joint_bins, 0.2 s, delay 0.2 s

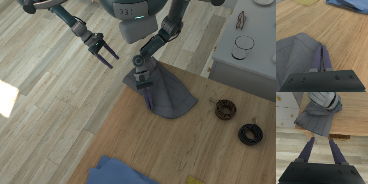R joints -61 65 -14 134 -147 18 -23, 99 -140 853, 27 58 -77, 91 -43 -1, 52. L joints -6 -6 -47 71 -64 -61 -89, 306 49 768, 74 23 -63, 30 -95 -1, 6. Torso joints 624. Camera 749 123 1744, -47 -12 -88, -6 99 -11

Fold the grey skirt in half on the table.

129 127 127 128 128 128 128 167 121 138 129 152 137 129 111 23 128
